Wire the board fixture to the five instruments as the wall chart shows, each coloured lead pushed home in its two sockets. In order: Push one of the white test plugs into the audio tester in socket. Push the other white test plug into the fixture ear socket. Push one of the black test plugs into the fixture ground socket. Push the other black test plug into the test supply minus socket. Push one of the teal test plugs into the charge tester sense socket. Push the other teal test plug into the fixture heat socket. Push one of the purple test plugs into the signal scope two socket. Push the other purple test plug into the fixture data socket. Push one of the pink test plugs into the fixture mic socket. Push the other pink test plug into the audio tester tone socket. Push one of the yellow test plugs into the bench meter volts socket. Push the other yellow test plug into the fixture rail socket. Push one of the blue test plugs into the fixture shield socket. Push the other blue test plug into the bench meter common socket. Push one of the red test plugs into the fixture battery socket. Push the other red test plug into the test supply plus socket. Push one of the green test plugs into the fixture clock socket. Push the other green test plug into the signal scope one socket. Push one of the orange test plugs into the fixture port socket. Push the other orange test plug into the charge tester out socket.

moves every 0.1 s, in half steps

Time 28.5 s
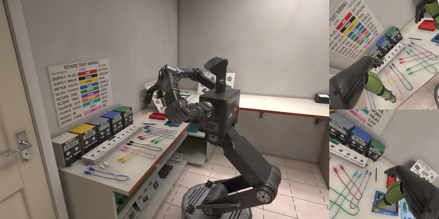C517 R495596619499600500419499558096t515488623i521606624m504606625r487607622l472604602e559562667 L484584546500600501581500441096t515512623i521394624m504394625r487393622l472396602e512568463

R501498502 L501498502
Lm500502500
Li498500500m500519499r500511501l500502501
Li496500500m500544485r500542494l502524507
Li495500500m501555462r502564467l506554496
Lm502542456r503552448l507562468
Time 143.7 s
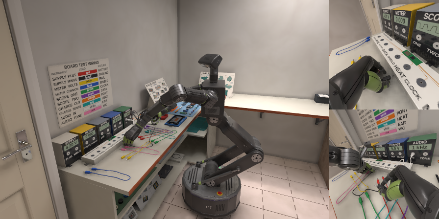C517 R476637601483559421401491514002t516534624i516557625m506545564r490543557l478541552e524613710 L432657561464591520552502585010t515471624i515435626m507457574r490460566l479461559e517568546

hold
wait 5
Lt500495500i500507500
hold
Lt500495500i501507499
Lt500495500i501507499
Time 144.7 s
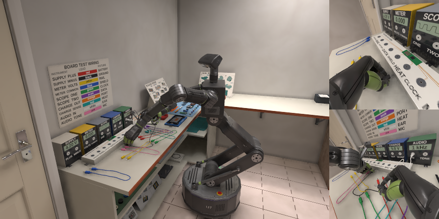C517 R476637601483559421401491514002t516534624i516557625m506545564r490543557l478541552e524613710 L432657561464591520552502585003t515467624i516441626m507457574r490460566l479461559e517568546

Lt500498500
Lt500495498i501507498r500500499
Lt501489496i502512495m500500497r500500497l500500498
Lt502483493i503516493l501500497
Lt502483494i503514494m500500497r500500497
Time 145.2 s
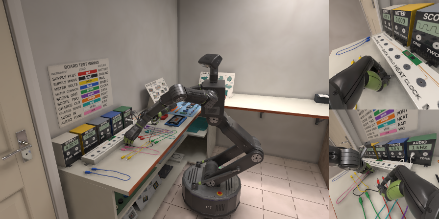C517 R476637601483559421401491514002t516534624i516557625m506545564r490543557l478541552e524613710 L432657561464591520552502585000t515466624i516444625m507457571r490460563l479461557e517568546

Li503515494m500500497r500500497l501499497
Lm500500497r500500497
Lm500500497r500500497l500500498
Lm500500497r500500497l500500498
hold
Lm500500497r500499497l500499498
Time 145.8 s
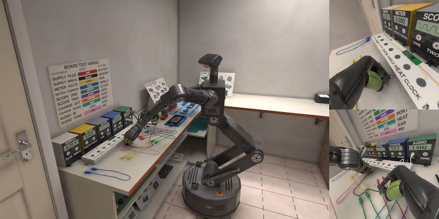C517 R476637601483559421401491514002t516534624i516557625m506545564r490543557l478541552e524613710 L432657561464591520552502585000t515465624i518444625m507457566r490460559l479460553e517568546

hold
R503496500504498502500 L504490499
R503494500511494505500 L512478496t504484495m500499498r500499499l500499499
R505488504521490509500 L521462492
R510478507531486512500e491452494 L529446489
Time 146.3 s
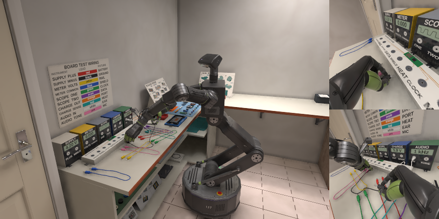C517 R477636602484568428401485508002t516534624i516557625m506545564r490543557l478541552e523608710 L435652559464591520552502585000t516465624i518444625m507456563r490458557l478459551e520566543

R514466509535482514500e492446496 L534436492498498501500m500499499r499499499l500499499
R519456513537480513500e493432498 L536432498500496500500
R521446519537480513500e496414501 L536432506503492500500e523486491
R524438522537478513500e502406503 L538430512503490500500e539476486
R528432524535478511500e509404506 L539428516503492500500e538474492
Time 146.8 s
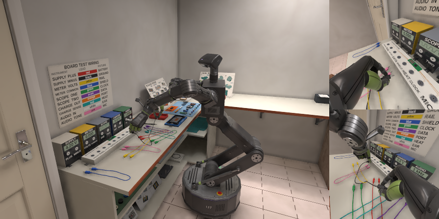C517 R482623607486587452405475482002t516534624i516557625m506545564r490543557l478541552e522588711 L444634560462590520547501588001t516465624i518444625m507455562r490458556l478458551e532559537

R532424526535478511500t500508498i501491497e515406507 L540426520503490500500e535472494
R536418528534476512500e521408509 L538426524506490501500e530472498
R537416530533474511500e527414513 L535428531507490500500
R539414533533472511500t500507498i501492497r500500499e529422513 L535428534509490498500
R539410533533472511500e537420513 L535430534512488499500
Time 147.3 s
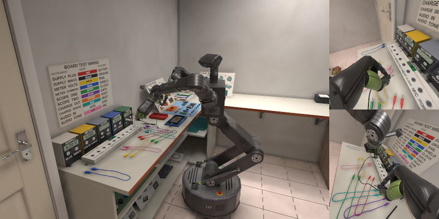C517 R492601616484596479416476452002t515534624i516556625m506545564r490543557l478541552e529564715 L454614568460589522538495592001t516465624i518444625m507455562r490458556l478458551e541551536

R539410533530472510500t501509498i502491497e538426514 L535432534515488497500
R539412533528470512500t501508498i501493498m500500499l500500499e533444515 L533436535516488495500
R533426528524472509500e525462511 L525444531515490497500
R523452521518480507500t501507498 L517464520512492496500
R511474512508490504500 L508480511508496497500
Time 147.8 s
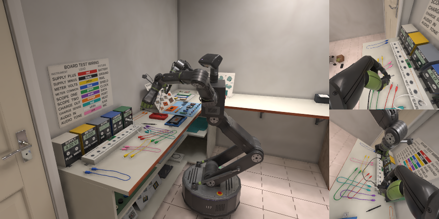C517 R500582623479598496431482430002t515534624i516556626m506545563r490543556l478541551e537550718 L460601575460587529528481594001t516465624i518444625m507455562r490458556l478458551e546546538

R505490504m500500501l501500501 Lt504484495r500499500
Rr500500501 L501496502
R501498502
hold
hold
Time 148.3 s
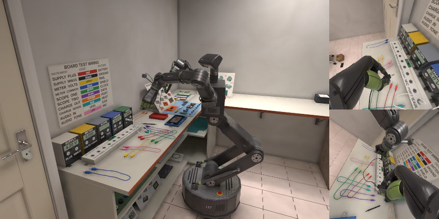C517 R500582623479598496431482429002t515534624i516556626m506545564r490543557l479541552e537550719 L460600575460587530529481594001t518465624i518444625m507455562r490457556l478458551e546546538

B500501500
B500505499
B501510497
B501516495
B501521494
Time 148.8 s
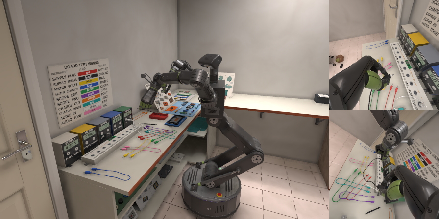C517 R498582620479598496431482430002t515534624i516556626m506545564r490543557l479541552e536550715 L458600572460587530530481594001t518465624i518444625m507455562r490457556l478458551e544546534

B501526493
B502530491
B502535490
B502539489
B502543488
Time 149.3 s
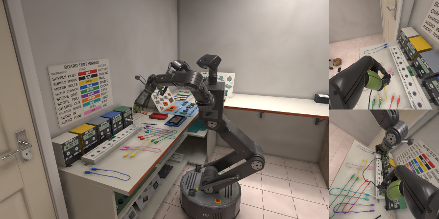C517 R491582606479598497428482433002t515534624i516556626m506545564r490543557l479541552e533550700 L449600559462587532533481592001t518465624i518444625m507455562r490457556l478458551e534546520

B503547487
B503550486
B503553484
B504556484
B504558484
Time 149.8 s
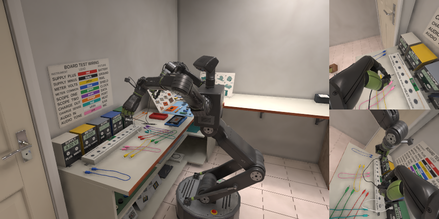C517 R480582584478598498424482437002t515534624i516556626m506545564r490543557l479541552e527550677 L435600540463587534538481590001t518465624i518444625m507455562r490457556l478458551e518546497

B503559483
B503560482
B504561482
B504562483
B504562483
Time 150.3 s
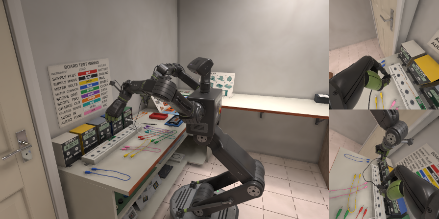C517 R466582563478598499421482442002t515534624i516556626m506545564r490543557l479541552e519550650 L419600522466587536544481588001t518465624i518444625m507455562r490457556l478458551e497546471

B504561482
B504560482
B504558483
B503556484
B503554485
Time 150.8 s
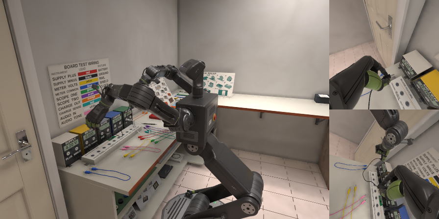C517 R449582539479598501417482448002t515534624i516556626m506545564r490543557l479541552e508550625 L399600501468587539550481584001t518465624i518444625m507455562r490457556l478458551e475546447

B503551486
B503547487
B503544487
B502540488
B502536490
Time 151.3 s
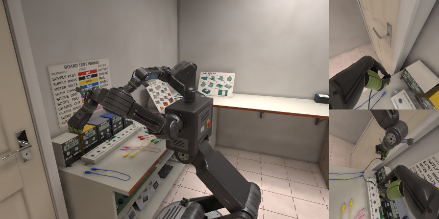C517 R436582524479598502414482452002t515534624i516556626m506545564r490543557l479541552e499550605 L385600489470587540554481582001t518465624i518444625m507455562r490457556l478458551e457546429

B502531491
Rt502507498 B501527492
B501522494
B501517495
B501512497
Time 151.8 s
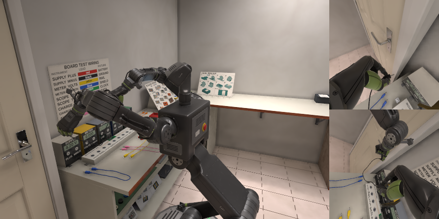C517 R429582515479598503413482454002t516534624i516556626m506545564r490543557l479541552e494550594 L376600481471587541556481581001t518465624i518444625m507455562r490457556l478458551e447546420

B500506498
hold
hold
hold
hold
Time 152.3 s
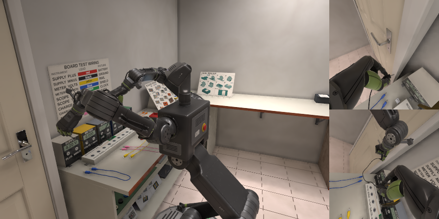C517 R428582515479598502413482454002t516534624i516556626m506545564r490543557l479541552e493550593 L376600481471587541556481580001t518465624i518444625m507455562r490457556l478458551e446546419

hold
hold
hold
hold
R497506502506494501500 L504502502502498499500
